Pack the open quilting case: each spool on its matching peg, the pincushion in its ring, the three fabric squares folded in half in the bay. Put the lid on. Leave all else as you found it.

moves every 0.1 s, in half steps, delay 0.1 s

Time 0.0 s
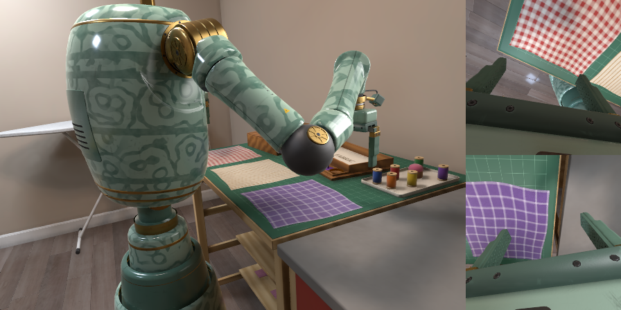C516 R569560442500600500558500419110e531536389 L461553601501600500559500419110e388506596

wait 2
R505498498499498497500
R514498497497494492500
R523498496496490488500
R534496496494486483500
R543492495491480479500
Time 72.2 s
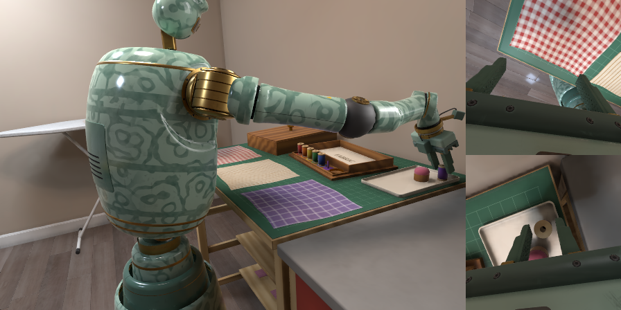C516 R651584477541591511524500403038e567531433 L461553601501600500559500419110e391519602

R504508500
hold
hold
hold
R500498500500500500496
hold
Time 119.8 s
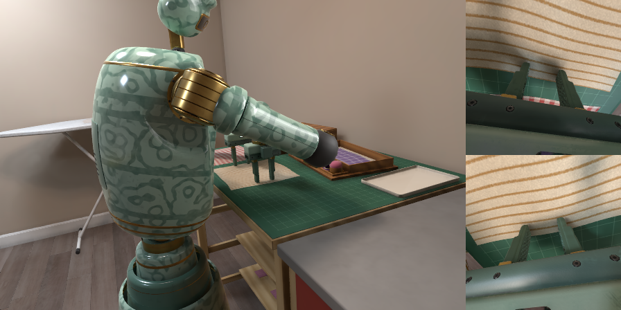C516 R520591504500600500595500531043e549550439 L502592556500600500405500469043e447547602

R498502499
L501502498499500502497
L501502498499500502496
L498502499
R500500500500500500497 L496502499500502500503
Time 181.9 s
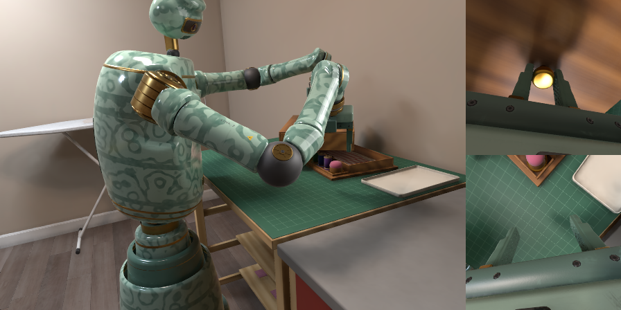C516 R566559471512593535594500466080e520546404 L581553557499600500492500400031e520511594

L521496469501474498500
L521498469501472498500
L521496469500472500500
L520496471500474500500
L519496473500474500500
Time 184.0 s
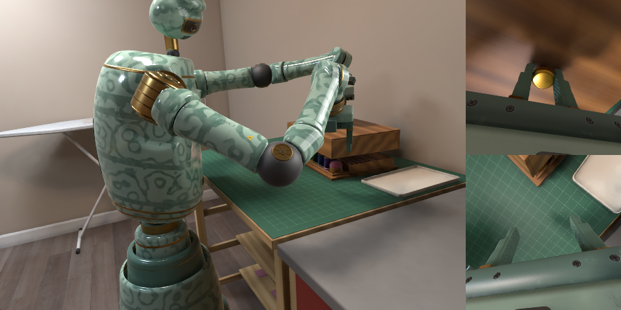C516 R566559471512593535594500466080e520546404 L593554541500600500542500409031e528509574

L498510499
L498514499
L498514499
L498514499
L496510499
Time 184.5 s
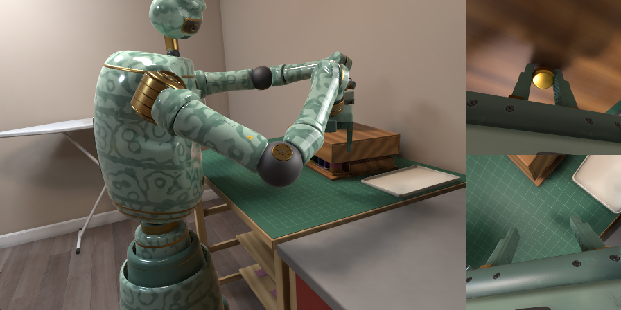C516 R566559471512593535594500466080e520546404 L593559541500600500542500409031e528511574

L496508499
L498504499500498500500
L498502499
L498500499
hold
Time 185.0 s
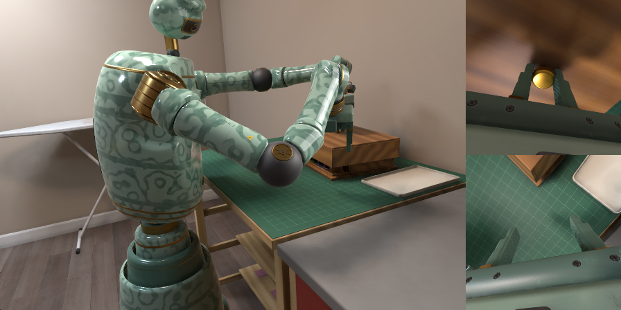C516 R566559471512593535594500466080e520546404 L593561541500600500542500409031e528512574

hold
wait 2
L498498499
L498500499
L498504499
L497504501
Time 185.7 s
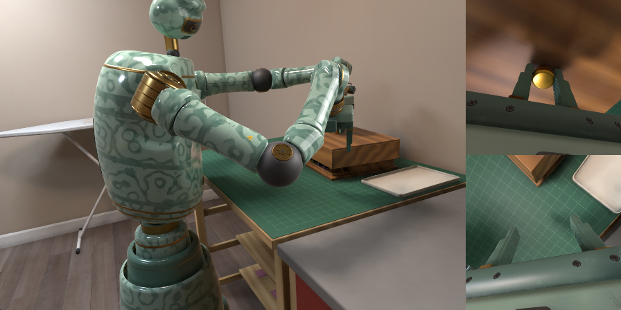C516 R566559471512593535594500466080e520546404 L593562541500600500542500409031e528513574

L497506501
L500508500
L500512500
L498514499
L497514501
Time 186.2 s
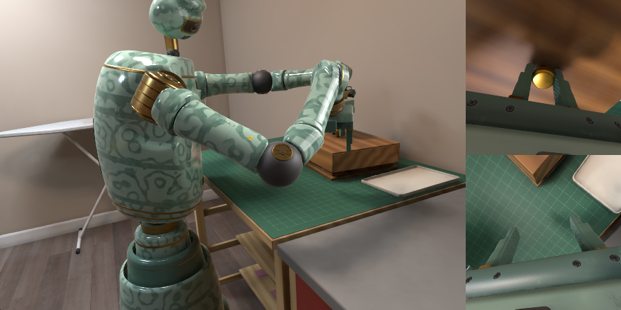C516 R566559471512593535594500466080e520546404 L593566541500600500542500409031e528515574

L498512499
L498508499
L498506499500502500500
L499506502
L498504499
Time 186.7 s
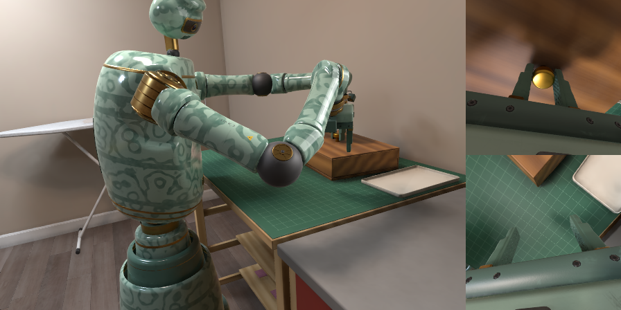C516 R566559471512593535594500466080e520546404 L593569541500600500541499409031e528517574

L498504499
L498502499
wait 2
L497504501
L498508499
L498510499
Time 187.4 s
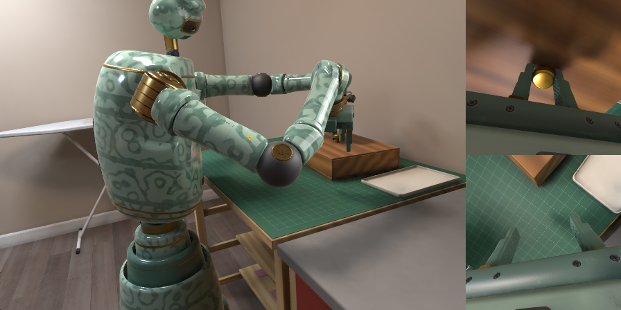C516 R566559471512593535594500466080e520546404 L593570541501600499542499409031e528517574

L498512499
L498514499
L498516499
hold
L498518499
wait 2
L498512499
L498506499
L498500499
L498498499501500503529
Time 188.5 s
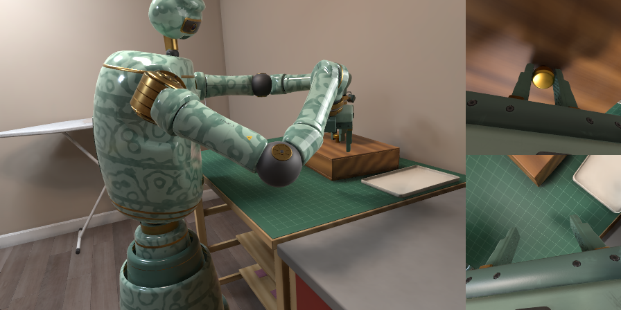C516 R566559471512593535594500466080e520546404 L593570541501600499542499409031e528517574

hold
hold
L497498501
hold
hold
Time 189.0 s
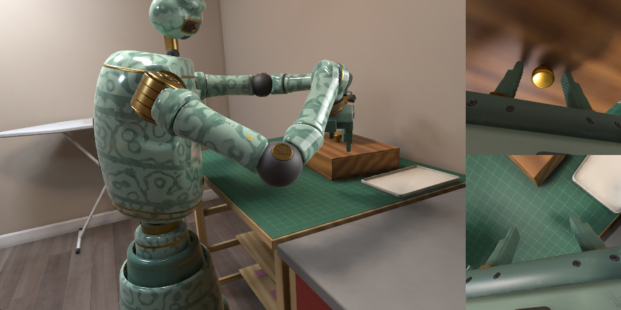C516 R566559471512593535594500466080e520546404 L593570541500600500542500409060e528517574

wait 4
L499498502
hold
hold
hold
L498488499501500498503
L497476501501500498506
L497462501
L493452502500500500505
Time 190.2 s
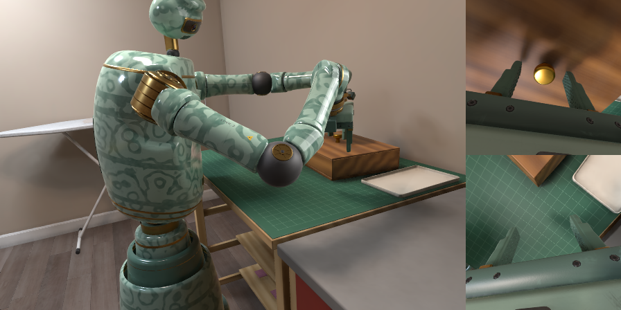C516 R566559471512593535594500466080e520546404 L593565541501600500542500409066e528515575

L479446505
L461448511
L444464517
L431480523499500502503
L422492523
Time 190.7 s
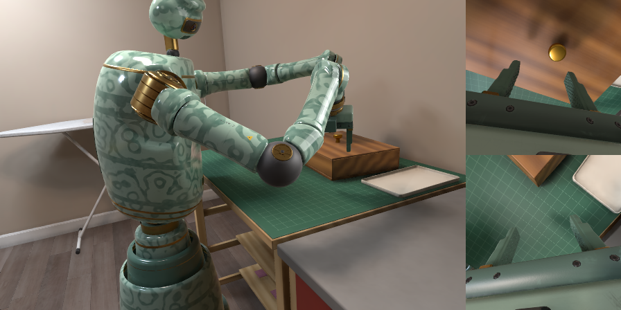C516 R566559471512593535594500466080e520546404 L582555544501600500541500409074e524509588

L420494523
L420492523
L420492524499498502503
L420494523
L420494523
